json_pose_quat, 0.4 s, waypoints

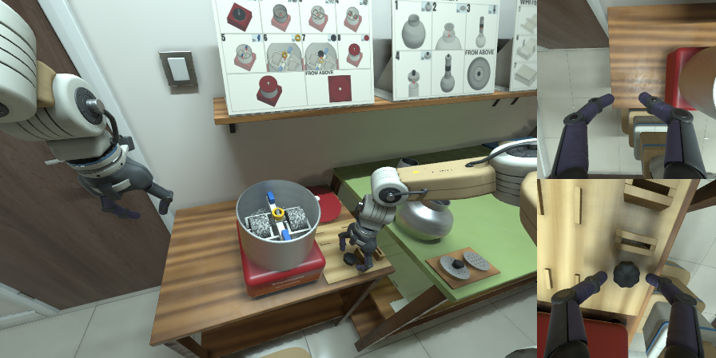R 346 -366 37, 0 0 -100, -98 -19 0, 56, tips 0 -36 146, 0 36 146. L 420 162 326, 24 2 -97, 3 -100 -2, 35, tips 0 26 146, 0 -26 147. Base. Head -14 38. Camera 112 -22 614, 76 -19 -62, -24 -97 0
{"right": {"position": [0.346, -0.366, 0.037], "rotation": [0.001, 0.771, -0.637, -0.002], "gripper": 0.056, "thumb": [0.000, -0.036, 0.146], "index": [0.000, 0.036, 0.146]}, "left": {"position": [0.420, 0.162, 0.326], "rotation": [0.011, -0.993, -0.012, -0.120], "gripper": 0.035, "thumb": [0.000, 0.026, 0.146], "index": [0.000, -0.026, 0.147]}, "base": [0.000, 0.000, 0.000], "head": [-0.245, 0.663]}

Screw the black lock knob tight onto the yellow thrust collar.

{"right": {"position": [0.346, -0.366, 0.030], "rotation": [-0.001, 0.771, -0.637, 0.002], "thumb": [0.000, -0.037, 0.146]}, "left": {"gripper": 0.036}, "head": [-0.244, 0.663]}
